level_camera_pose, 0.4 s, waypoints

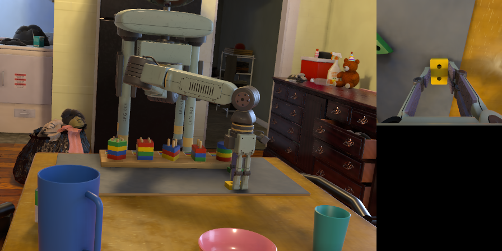R 178 421 1311, 0 100 0, 32 0 -95, 37. Base. Camera 451, 2 20 98, 100 -8 0
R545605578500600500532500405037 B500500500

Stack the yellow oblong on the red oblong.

R545605578500600500532500405028
